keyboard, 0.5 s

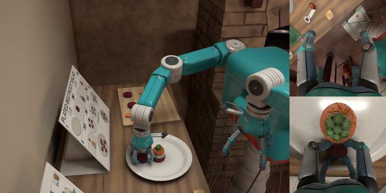R -7 817 819, 1 100 0, -61 1 -79, 45, tips 0 -29 123, 29 0 123, 0 29 123, -29 0 123. L 298 558 595, 0 100 0, -24 0 97, 126, tips 0 73 123, 73 0 123, 0 -73 123, -73 0 123. Base. Camera 835, 0 54 84, 100 0 0

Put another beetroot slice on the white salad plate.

R> a1 r34 w5 z20 thumb 0 -9 0 index 9 0 0 middle 0 9 0 ring -10 0 0
